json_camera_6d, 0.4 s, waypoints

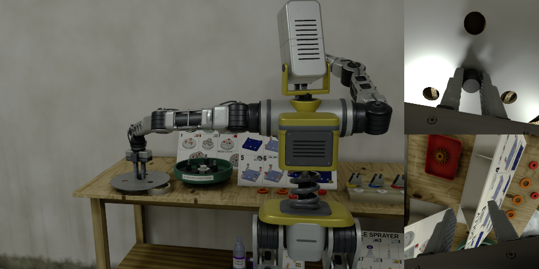R 444 -160 1766, 3 98 22, 28 20 -94, 45. L -279 187 1763, 3 98 21, 93 5 -37, 23. Base. Camera 594, -3 -98 -21
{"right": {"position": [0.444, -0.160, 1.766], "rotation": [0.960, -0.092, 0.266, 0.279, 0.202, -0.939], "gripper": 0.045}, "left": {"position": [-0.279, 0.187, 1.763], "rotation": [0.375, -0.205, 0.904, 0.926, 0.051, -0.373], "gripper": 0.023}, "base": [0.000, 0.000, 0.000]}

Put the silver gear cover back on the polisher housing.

{"right": {"position": [0.444, -0.160, 1.766], "rotation": [0.963, -0.090, 0.256, 0.269, 0.200, -0.942], "gripper": 0.045}, "left": {"position": [-0.267, 0.123, 1.751], "rotation": [0.379, -0.203, 0.903, 0.925, 0.054, -0.376], "gripper": 0.000}, "base": [0.000, 0.000, 0.000]}
